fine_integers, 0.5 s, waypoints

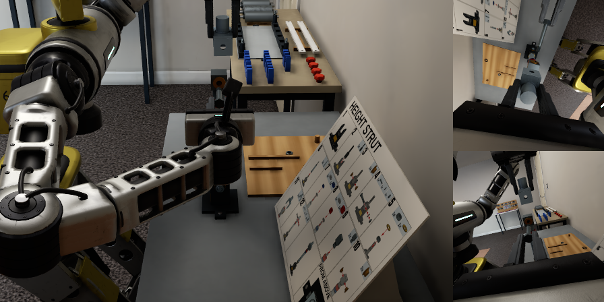R 321 -131 290, 1 100 0, 100 -1 0, 16. L 331 3 388, 0 7 -100, -100 -3 -1, 35. Base. Camera 308 -1038 669, 3 89 -46, 100 -3 0
32136,-13061,29017,-12163,-12057,-12164,1584,33086,293,38792,-22124,21557,692,3539,0,0,0

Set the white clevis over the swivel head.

32179,-13024,29034,-12167,-12046,-12238,22,32268,-282,36192,-21748,21976,782,22,-23,1,0
